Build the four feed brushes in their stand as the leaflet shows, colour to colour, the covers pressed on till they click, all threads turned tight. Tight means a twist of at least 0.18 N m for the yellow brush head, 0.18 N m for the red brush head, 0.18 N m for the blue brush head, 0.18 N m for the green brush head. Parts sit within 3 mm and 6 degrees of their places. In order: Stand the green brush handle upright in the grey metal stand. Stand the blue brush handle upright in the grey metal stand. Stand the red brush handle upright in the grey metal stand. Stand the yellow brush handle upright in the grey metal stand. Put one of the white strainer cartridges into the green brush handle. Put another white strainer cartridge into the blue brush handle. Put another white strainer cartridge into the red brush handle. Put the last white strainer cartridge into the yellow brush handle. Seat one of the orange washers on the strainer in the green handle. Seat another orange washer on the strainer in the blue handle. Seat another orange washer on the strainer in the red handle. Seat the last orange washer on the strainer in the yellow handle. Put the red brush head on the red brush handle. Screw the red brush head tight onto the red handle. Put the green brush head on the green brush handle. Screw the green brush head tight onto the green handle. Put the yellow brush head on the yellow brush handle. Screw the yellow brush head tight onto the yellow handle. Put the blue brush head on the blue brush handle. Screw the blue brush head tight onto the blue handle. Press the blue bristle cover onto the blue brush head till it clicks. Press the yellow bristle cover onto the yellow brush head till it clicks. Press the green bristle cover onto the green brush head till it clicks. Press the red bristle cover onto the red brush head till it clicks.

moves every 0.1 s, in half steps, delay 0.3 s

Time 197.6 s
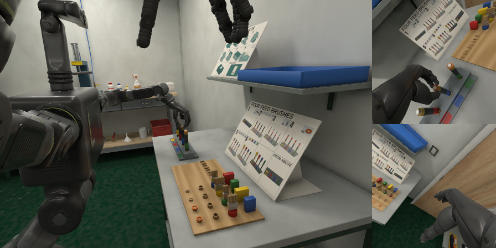C517 R500494316501600500598499520096t515488623i521606624m504606625r487607622l472604602e448510279 L490582509500600500403500522013t515466625i524439625m506439625r490460563l479461557e394542541

Lt500506500i500496500m500496500r500500501
Lr500500502l500500502
hold
Lr500500502
Ll500500501
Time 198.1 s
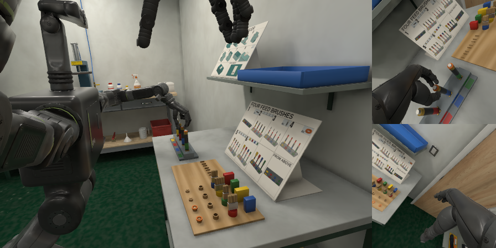C517 R500494316501600500598499520096t515488623i521606624m504606625r487607622l472604602e448510279 L490582509500600500403500522021t515470625i524435625m506435625r490460563l479461557e394542541

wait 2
L501476493
L501456482t501501500m500499500e517492500
L504454450500504500500
L506470419501506501500
L507488395501506501500
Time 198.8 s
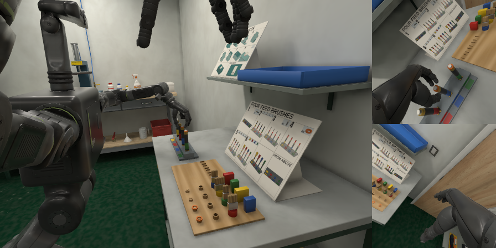C517 R500494316501600500598499520096t515488623i521606624m504606625r487607622l472604602e448510279 L490579509500600500403500522026t514473625i524433625m506433625r491460566l478461559e394542541

L509498388500506500500
L507508384500506500500
L507514384500508500500
L507520387500508500500
L507524390499508499500
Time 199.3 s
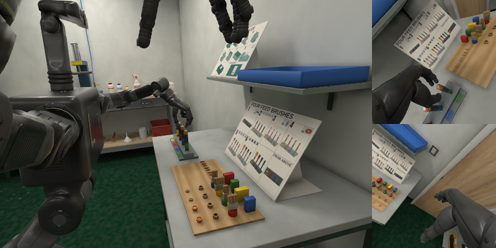C517 R500494316501600500598499520096t515488623i521606624m504606625r487607622l472604602e449510279 L492575487500600500404500526027t515474625i524433625m506432625r491460566l478461559e406545541

L506530388499506499500
L506532391500506500500e589532450
L506532388500506500500
L507530390500508500500
L506532388
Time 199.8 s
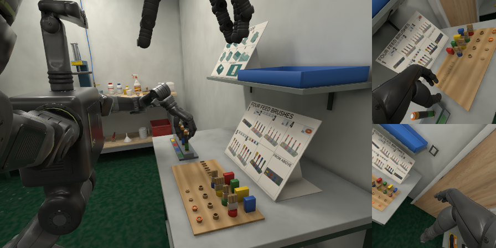C517 R500494316501600500598499520096t515488623i521606624m504606625r487607622l472604602e449510279 L494581460500600500405500532027t515474625i524433625m506432625r491460566l478461559e428554533

L506532391500506500500
L504532390499506499500
L504530392499508499500
L504530392499508499500e557520413
L504530392500508500500
